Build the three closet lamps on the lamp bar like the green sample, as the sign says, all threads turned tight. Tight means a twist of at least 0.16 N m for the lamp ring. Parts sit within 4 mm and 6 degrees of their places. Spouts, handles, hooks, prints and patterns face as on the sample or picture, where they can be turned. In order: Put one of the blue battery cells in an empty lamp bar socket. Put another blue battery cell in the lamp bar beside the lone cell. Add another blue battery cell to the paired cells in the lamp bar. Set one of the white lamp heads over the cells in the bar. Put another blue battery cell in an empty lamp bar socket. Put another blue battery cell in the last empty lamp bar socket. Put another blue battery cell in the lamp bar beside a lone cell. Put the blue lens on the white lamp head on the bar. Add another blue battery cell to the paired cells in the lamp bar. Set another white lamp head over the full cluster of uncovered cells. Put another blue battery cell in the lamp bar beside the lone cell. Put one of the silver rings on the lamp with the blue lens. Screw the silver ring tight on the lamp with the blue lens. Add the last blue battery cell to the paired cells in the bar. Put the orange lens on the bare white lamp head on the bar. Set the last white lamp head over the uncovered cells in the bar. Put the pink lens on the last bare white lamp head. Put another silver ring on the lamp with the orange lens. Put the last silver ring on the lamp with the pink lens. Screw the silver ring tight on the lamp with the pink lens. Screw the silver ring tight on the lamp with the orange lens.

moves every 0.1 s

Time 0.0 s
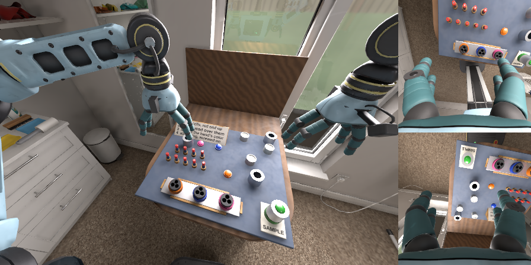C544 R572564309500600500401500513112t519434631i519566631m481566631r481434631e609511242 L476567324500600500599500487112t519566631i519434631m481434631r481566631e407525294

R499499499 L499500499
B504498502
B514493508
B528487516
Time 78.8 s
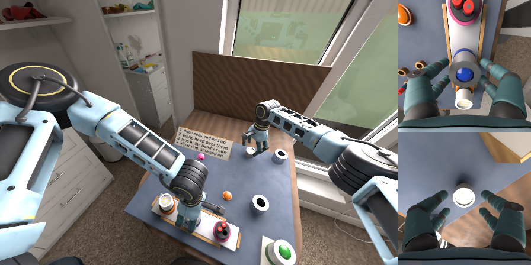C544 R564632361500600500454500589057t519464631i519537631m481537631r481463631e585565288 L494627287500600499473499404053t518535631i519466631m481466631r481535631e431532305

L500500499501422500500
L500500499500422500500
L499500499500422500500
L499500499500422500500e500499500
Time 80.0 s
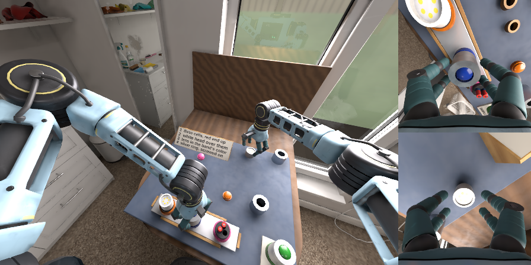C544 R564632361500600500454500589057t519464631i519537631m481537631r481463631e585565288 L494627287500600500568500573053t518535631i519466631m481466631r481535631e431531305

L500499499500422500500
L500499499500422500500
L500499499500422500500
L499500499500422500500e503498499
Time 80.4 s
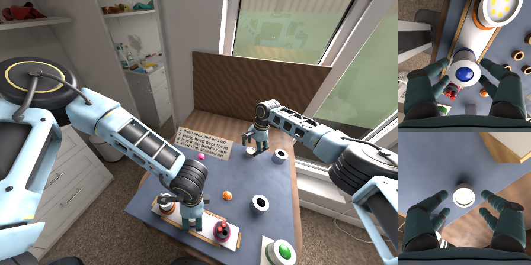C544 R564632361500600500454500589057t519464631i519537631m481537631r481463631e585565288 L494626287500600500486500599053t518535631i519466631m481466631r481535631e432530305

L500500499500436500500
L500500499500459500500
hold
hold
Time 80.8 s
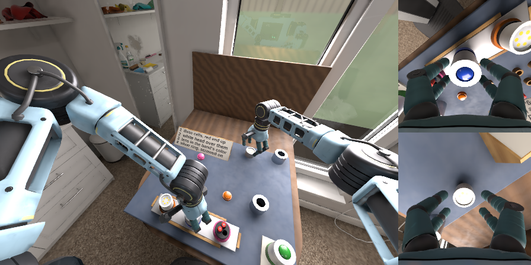C544 R564632361500600500454500589057t519464631i519537631m481537631r481463631e585565288 L494627287500600500442500582053t518535631i519466631m481466631r481535631e432529305

hold
hold
L499500499500502500500t500495500i500505500m500505500r500495500
L499500499500506500500
L499500499500516500500t500495500i500505500r500495500
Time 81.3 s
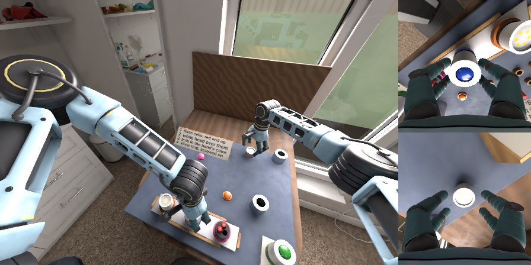C544 R564632361500600500454500589057t519464631i519537631m481537631r481463631e585565288 L494627287500600500445500584045t518531631i519469631m481469631r481531631e432529305

L499499499500529500500t500495500i500505500m500505500r500495500
L500499499500547500500t500495500i500505500r500495500
L500500499500562500500t500501500i500501500m500504500r500495500
L500500499500572500500t500497499i500505499r500496499e500502501
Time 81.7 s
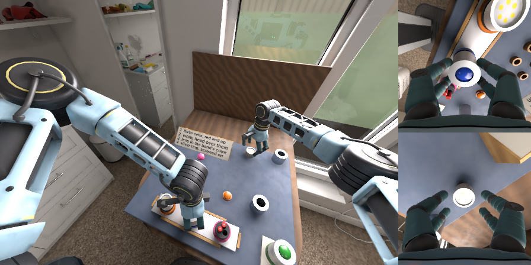C544 R564632361500600500454500589057t519464631i519537631m481537631r481463631e585565288 L494627287500600500496500600042t518529631i519471631m481471631r481528631e432530305

L500500498500577500500t500493498i500512497m500510498r500490497
L500500499501578500500t500488497i500518495m500516496r500484496
L500500499500578499500m500517496r500484496
L500499499500578499500m500516496e498502500
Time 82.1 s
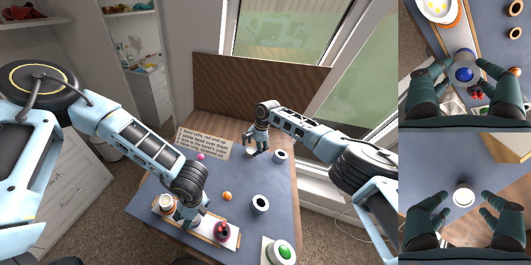C544 R564632361500600500454500589057t519464631i519537631m481537631r481463631e585565288 L494627287500600500575500566039t519527630i519472631m481473631r481527631e432531305

L500499499500578500500
L500499499501579500500
L500499499501579500500e500500500
L500499499500578499500
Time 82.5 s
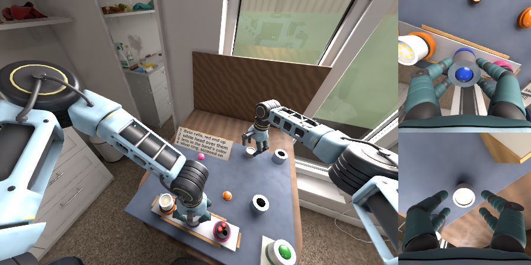C544 R564632361500600500454500589057t519464631i519537631m481537631r481463631e585565288 L494627287500600500599500483039t519527630i519472631m481473631r481527631e432532305

L500499499500578499500
L500499499500578500500e499499500
L500499499500578500500
L500499500500578500500
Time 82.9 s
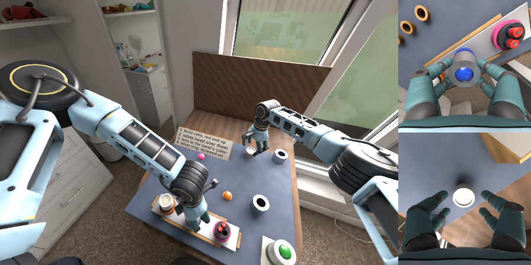C544 R564631361500600500454500589057t519464631i519537631m481537631r481463631e585565288 L494627287500600500549500413039t519527630i519472631m481473631r481527631e432532305

L500499500500578500500
L500499499500579500500e499501500
L501499499500579500500
L501499499499578500500
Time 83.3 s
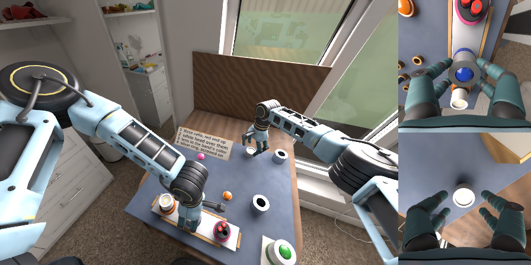C544 R564631361500600500454500589057t519464631i519537631m481537631r481463631e585565288 L494627287500600500462500407038t519527630i519472631m481473631r481527631e431532305

L501499499499578500500e500500500
L501499499499578500500
L501499499500574500500
L500499499500554500500
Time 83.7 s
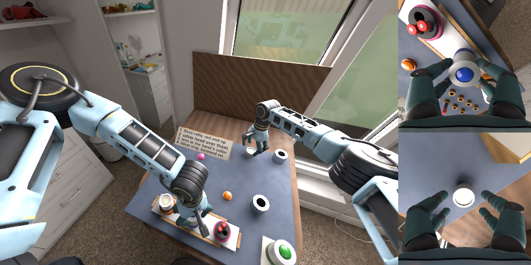C544 R564631361500600500454500589057t519464631i519537631m481537631r481463631e585565288 L494627287500600500405500468038t519527630i519472631m481473631r481527631e431532305

hold
L500499499500511500500
Lt500492499i500514497m500512497r500487497
Lt500494499i500511498m500510498r500490498
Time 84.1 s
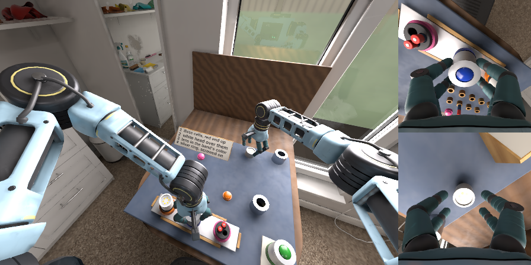C544 R564631361500600500454500589057t519464631i519537631m481537631r481463631e585565288 L494627287500600500401500485039t519528631i519472631m481473631r481527631e431533305

hold
L500499498500499500500t500496499i500506499m500505499r500495499
L500499499500497500500t500499500i500500499m500501500r500499500
L500499499500490500500t500502500i500498500m500498500r500502500
L500500499500478500500t500504500i500496500m500496500r500504500
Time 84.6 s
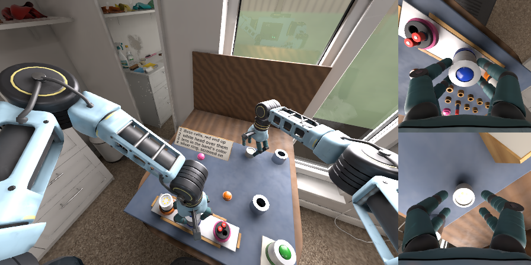C544 R564632361500600500454500589057t519464631i519537631m481537631r481463631e585565288 L494627287500600500402500479043t519530631i519471631m481471631r481529631e431533305

L500500499500462500500t500506500i500494500m500494500r500506500e501499500
L499500499500445500500m500494500r500506500
L499500499500432500500m500496500r500504500
L499500499500425500500r500502500e499500500
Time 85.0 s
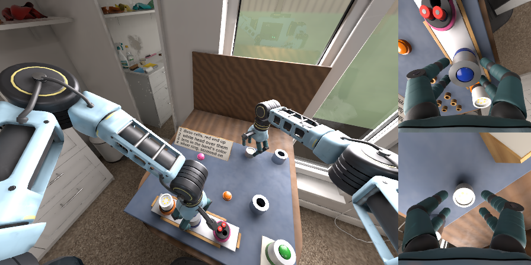C544 R564632361500600500454500589057t519464631i519537631m481537631r481463631e585565288 L493627287500600500433500426053t519535631i519466631m481466631r481535631e431533305

L499500499500423500500
L500499499500422500500
L500499498500422500500e501498499
L500499498500422500500
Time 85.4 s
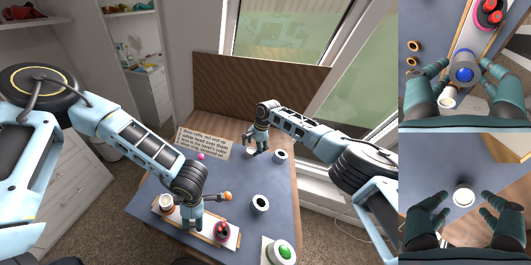C544 R564632361500600500454500589057t519464631i519537631m481537631r481463631e585565288 L494627287500600499516499401053t519535631i519465631m481466631r481535631e431532305

L499500499501422500500
L499500499501422500500
L499500499500422500500e500500500
L500500499500422500500
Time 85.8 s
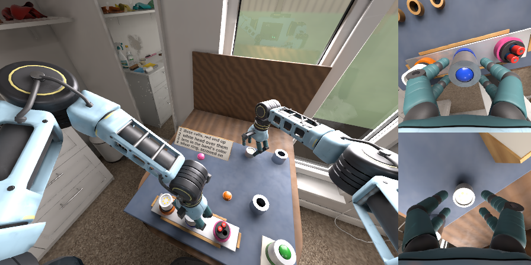C544 R564631361500600500454500589057t519464631i519537631m481537631r481463631e585565288 L493627287500600500587500450053t519535631i519465631m481466631r481535631e431532305

L500499499500422500500
L500500499500422500500e501499500
L500499499500422500500
L499500499500422500500
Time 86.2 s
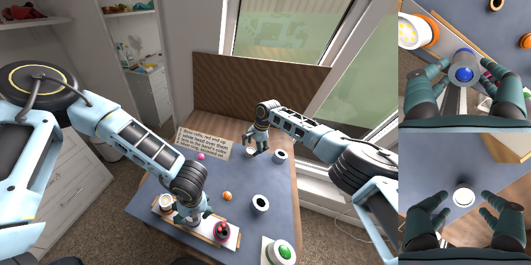C544 R564632361500600500454500589057t519464631i519537631m481537631r481463631e585565288 L494627287500600500593500536053t519535631i519465631m481466631r481535631e431532305

L499500499500422501500e502498500
L499500499500422501500
L500499499500422500500
L500499499500422500500
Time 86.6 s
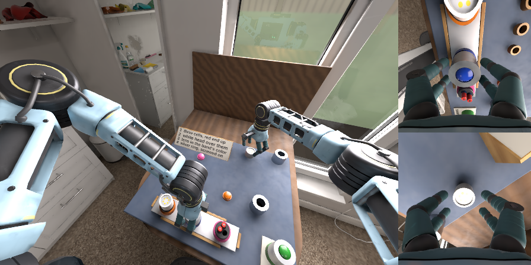C544 R564632361500600500454500589057t519464631i519537631m481537631r481463631e585565288 L493627287500600500531500595053t519535631i519465631m481466631r481535631e431531305

L500499499500422500500e501498499
L499500499500422500500
L500500499500435500500
L500500499500459500500
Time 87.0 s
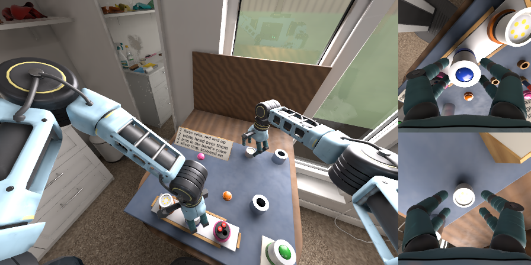C544 R564632361500600500454500589057t519464631i519537631m481537631r481463631e585565288 L493627287500600500451500587053t519535631i519465631m481466631r481535631e432530305

L500500499500481500500
hold
hold
hold
L500499499500502500500t499495500i500505500m500505500r500495500
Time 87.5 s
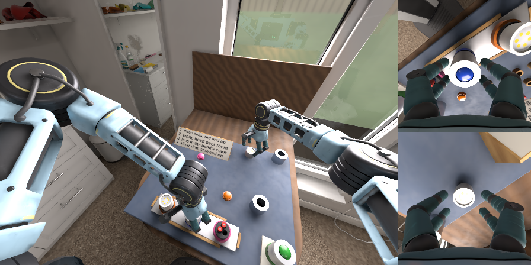C544 R564632361500600500454500589057t519464631i519537631m481537631r481463631e585565288 L494627287500600500443500582053t519535631i519465631m481466631r481535631e432531305

L500499499500506500500
L499500499500516500500t500495500m500505500r500495500
L499500499500529500500t500495500i500505500m500505500r500495500
L499500499500547500500t501500500i500505500m500505500r500495500
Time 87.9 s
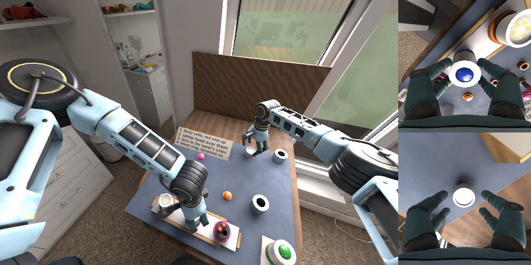C544 R564632361500600500454500589057t519464631i519537631m481537631r481463631e585565288 L493627287500600500461500592043t519529631i519470631m481471631r481530631e432531305

L500500499500562500500t500501500m500499500r500495500e501499500
L500500499500572500500t500496499i500505499m500505499r500494498
L500500499501577500500t500491498i500512497m500512497r500487496
L499500499500578500500t500488498i500517496m500518496r500482495
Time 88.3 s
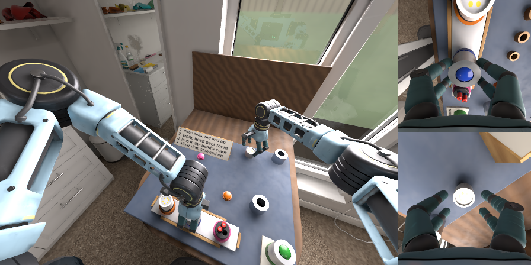C544 R564632361500600500454500589057t519464631i519537631m481537631r481463631e585565288 L494627287500600500540500592040t519528631i519471631m481472631r481528631e432531305

L499499499500578500500t500489498i500518496m500517496
L499499499500578500500e499500500
L499499499500578499500
L500499499500579499500
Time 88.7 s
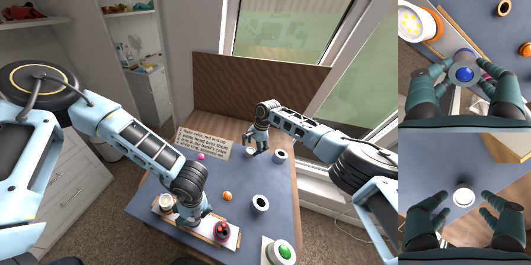C544 R564632361500600500454500589057t519464631i519537631m481537631r481463631e585565288 L493627287500600500596500527039t519527631i519472631m481473631r481527631e432532305

L500499500500578499500e499500500
L500499500500578500500
L500499500500578500500
L500499499500578500500
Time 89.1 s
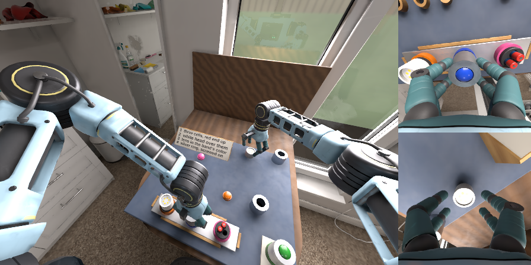C544 R564632361500600500454500589057t519464631i519537631m481537631r481463631e585565288 L493628287500600500581500442039t519527631i519472631m481473631r481527631e432532306

L500499499500578499500e497502500
L500499499500578499500
L500499499500579500500
L500499499500579500500e499501500
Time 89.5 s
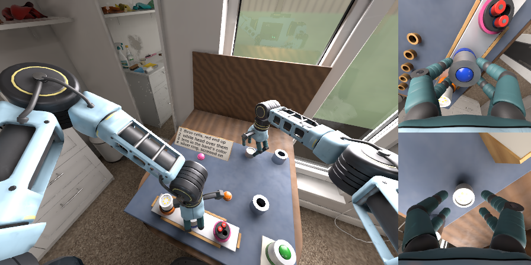C544 R564632361500600500454500589057t519464631i519537631m481537631r481463631e585565288 L493627287500600500506500400039t519527631i519472631m481473631r481527631e431532305

L500499499500578500500
L500499499500578500500e499500500
L500499499500578500500
L500499499500578500500
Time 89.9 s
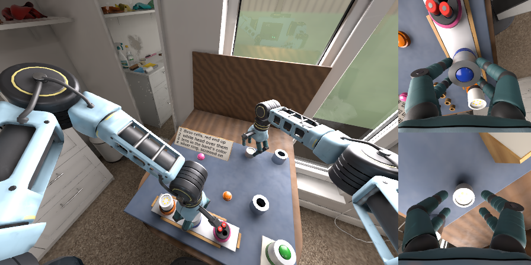C544 R564632361500600500454500589057t519464631i519537631m481537631r481463631e585565288 L493627287500600500426500433039t519527631i519472631m481473631r481527631e431533305

L500499499500574500500e502500499
L500499499500554500500
hold
hold
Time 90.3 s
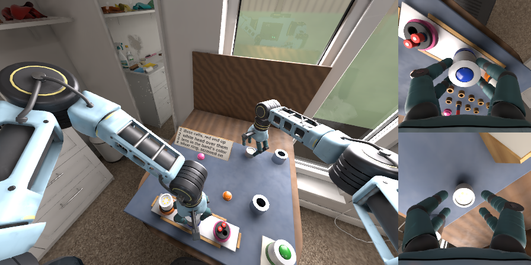C544 R564631361500600500454500589057t519464631i519537631m481537631r481463631e585565288 L493627287500600500401500484039t519527631i519472631m481473631r481527631e431532305

hold
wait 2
L500499499500498500500t499495499i500508498m500508498r500492498
L500499499500495500500t500499500i500499500m500501500r500500499
L500499499500484501500t500502500i500498500m500498500r500502500
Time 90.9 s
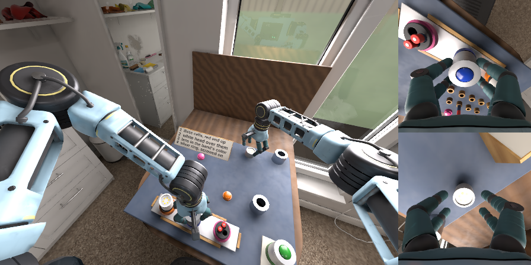C544 R564631361500600500454500589057t519464631i519537631m481537631r481463631e585565288 L494627287500600500401500483040t519528631i519472631m481472631r481528631e431532305

L500499499500471501500t500504500i500496500m500496500r500504500
L500499499500453500500t500506500i500494500m500494500r500506500
L500499499500438500500t499506500m500494500r500506500e500499500
L499500499500428500500t499503500i500497500m500496500r500504500
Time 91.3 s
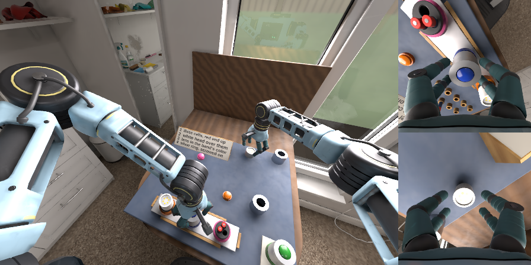C544 R564632361500600500454500589057t519464631i519537631m481537631r481463631e585565288 L494627287500600500419500442051t519534631i519466631m481467631r481533631e431532305

L499500499500424500500r500501500
L499500499500422500500
L500500499500422500500e499500500
L500499499500422500500
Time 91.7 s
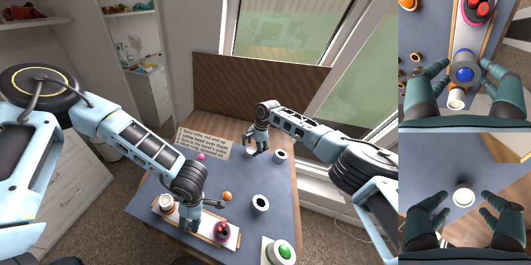C544 R564632361500600500454500589057t519464631i519537631m481537631r481463631e585565288 L494627287500600499493499400053t518535631i519466631m481465631r481535631e431533305

L500499499501422500500
L499499499501422500500e501498499
L499500499500422500500
L499500499500422500500
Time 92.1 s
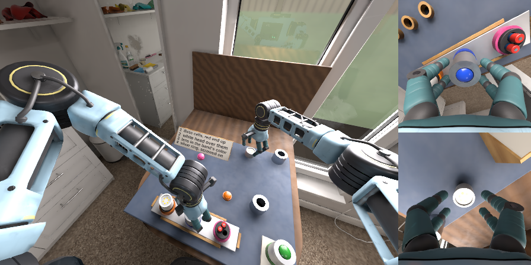C544 R564632361500600500454500589057t519464631i519537631m481537631r481463631e585565288 L494627287500600500573500432053t518535631i519466631m481465631r481535631e431532305

L500500499500422500500e501499500
L500500499500422500500
L500500499500422500500
L499500499500422500500e503498499
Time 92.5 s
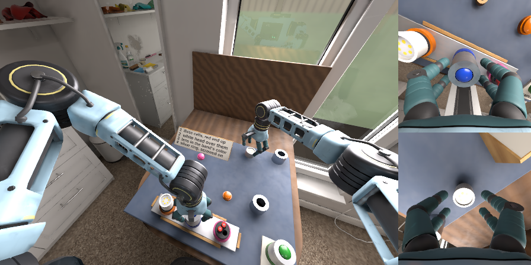C544 R564632361500600500454500589057t519464631i519537631m481537631r481463631e585565288 L494627287501600500599499514053t518535631i519466631m481465631r481535631e431532305

L499499499500422500500
L499499499500422500500
L500499499500422500500
L500500499500421500500e502500500
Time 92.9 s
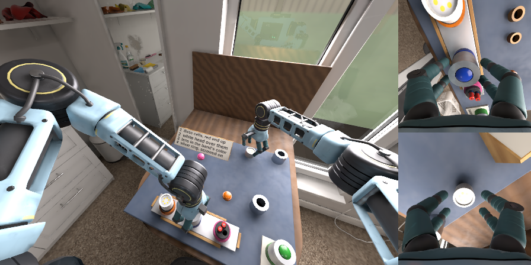C544 R564632361500600500454500589057t519464631i519537631m481537631r481463631e585565288 L493627287501600500552499586053t518535631i519466631m481465631r481535631e431531305

L500500499500421500500
L500500499500422500500
L500499499500426500500e501499500
L500500499500447500500
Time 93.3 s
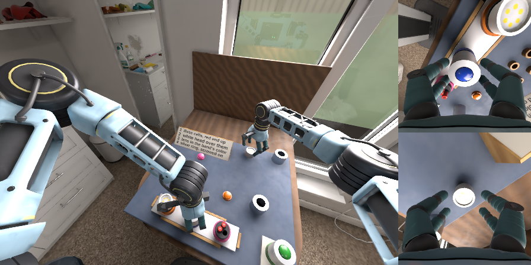C544 R564632361500600500454500589057t519464631i519537631m481537631r481463631e585565288 L494627287500600501466500594053t518535631i519466631m481465631r481535631e432531305

L499500499500470500500
hold
hold
hold
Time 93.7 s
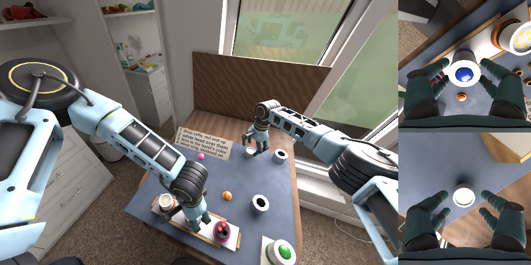C544 R564632361500600500454500589057t519464631i519537631m481537631r481463631e585565288 L493627287500600501443500582053t518535631i519466631m481465631r481535631e432531305

hold
L500499499500503500500t500490500i500505500m500505500r500495500
L500499499500506500500
L500499499500516500500t500495500i500505500m500505500r500495500
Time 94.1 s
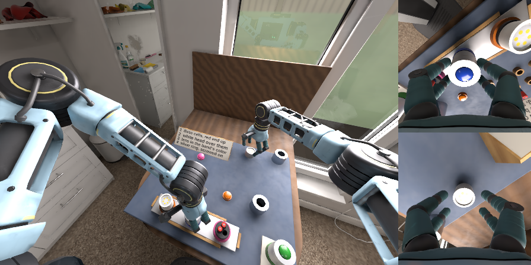C544 R564632361500600500454500589057t519464631i519537631m481537631r481463631e585565288 L493627287500600500446500584043t519528631i519469631m481469631r481531631e432531305

L500500499500529500500t500501500i500505500m500505500r500495500
L500500499500546500500t500501500i500505500m500505500r500495500
L500500499500560500500i500501500m500501500e500500500
L500500499500569500500t500495499i500504499m500504499
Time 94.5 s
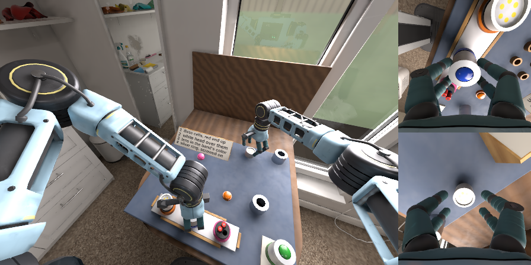C544 R564632361500600500454500589057t519464631i519537631m481537631r481463631e585565288 L494627287500600500496500600043t519529631i519470631m481471631r481528631e432531305

L499500499500573500500t500492498i500510498m500509498r500492498
L499500499500575500500t500490498i500514497m500513497r500488497
L499500499500575500500i500514497m500513497r500488497e499501500
L499500499500575500500
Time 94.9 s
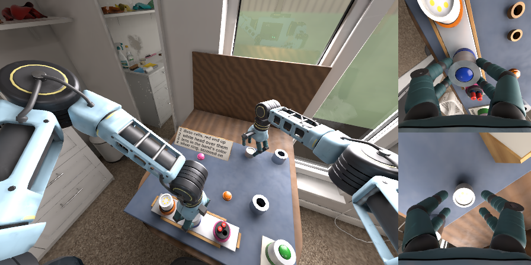C544 R564632361500600500454500589057t519464631i519537631m481537631r481463631e585565288 L494627287500600500572500569039t519527631i519472631m481472631r481527631e431532305

L499500499500575500500
L499499500500575500500e499500500
L499499500500575499500
L500500500500575499500
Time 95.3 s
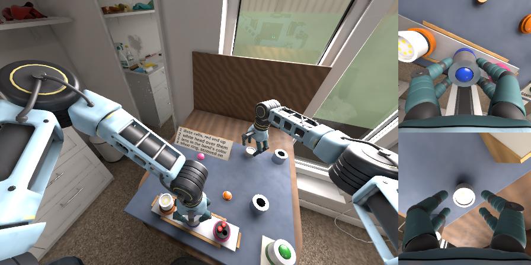C544 R564631361500600500454500589057t519464631i519537631m481537631r481463631e585565288 L493627287500600500600500491039t519527631i519472631m481472631r481527631e431532305

L500500500500575499500e499500500
L500500500500575500500
L500499500500575500500
L500499500500575500500
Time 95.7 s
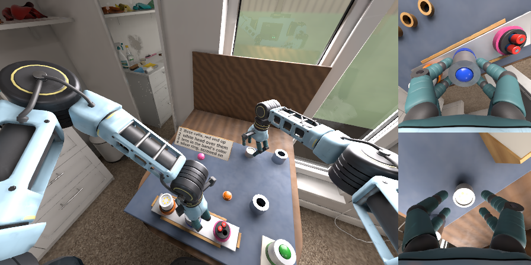C544 R564631361500600500454500589057t519464631i519537631m481537631r481463631e585565288 L493627287499600500559500419039t519527631i519472631m481472631r481527631e432532305

L500499500500575499500e499501500
L500500500500575499500
L500500500500574499500
L500499499500572500500
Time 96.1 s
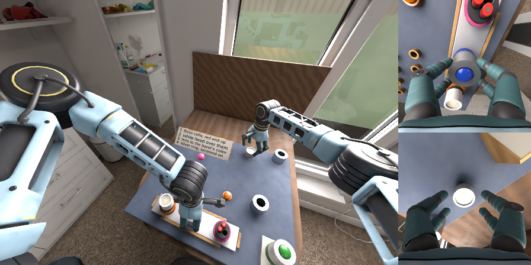C544 R564632361500600500454500589057t519464631i519537631m481537631r481463631e585565288 L493628287500600500478500403039t519527631i519472631m481473631r481527631e431532306

L500499499500567500500e500500500
L500499499500561500500
L500499499500554500500
L500499499500547500500
